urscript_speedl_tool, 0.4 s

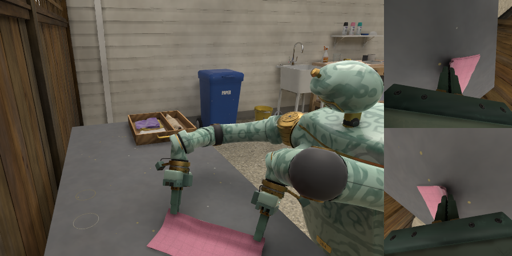R -55 524 715, -10 88 -47, 39 47 79, 2. L 181 528 604, -32 87 -36, -40 -47 -79, 2. Base. Camera 563, 0 33 94, 100 0 0

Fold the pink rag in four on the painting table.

speedl(in_tool([-0.002, 0.020, 0.002, 0.00, 0.02, 0.00]), a=5) # right
rq_move(248) # right
speedl(in_tool([-0.002, -0.018, 0.000, 0.00, 0.03, -0.01]), a=5) # left
rq_move(248) # left
set_base([0.000, 0.000, 0.000])
